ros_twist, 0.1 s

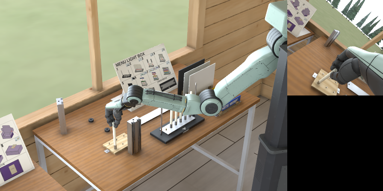R 317 694 170, 6 3 -100, 86 51 6, 2, tips 20 46 148, 31 69 150, 8 65 150, -14 49 75. Base. Camera -1341 904 1344, 84 -18 -52, -21 -98 -1

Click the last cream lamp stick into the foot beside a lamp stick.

twist: {linear: {x: 0.000, y: -0.001, z: 0.060}, angular: {x: 0.00, y: 0.00, z: 0.00}}
gripper: {position: 0.000}
thumb: {thumb_x: 0.000, thumb_y: 0.000, thumb_z: 0.000}
index: {index_x: 0.000, index_y: 0.000, index_z: 0.000}
middle: {middle_x: 0.000, middle_y: 0.000, middle_z: 0.000}
ring: {ring_x: 0.000, ring_y: 0.010, ring_z: -0.012}
cmd_vel: {linear: {x: 0.000, y: 0.000}, angular: {z: 0.00}}
